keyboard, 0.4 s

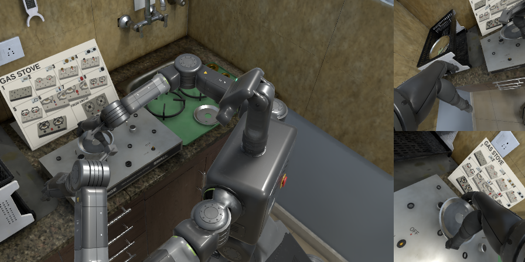R -301 1078 946, -2 100 2, -84 -2 54, 96, tips 15 -20 118, 21 113 120, 4 115 121, -12 111 119, -28 105 102. L -282 928 606, 0 100 0, 89 0 -45, 96, tips 15 12 123, 21 -106 124, 4 -106 125, -13 -107 122, -28 -104 102. Base. Camera 2039, 4 72 69, 100 -6 0

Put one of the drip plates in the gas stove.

R> a44 f17 s30 q9
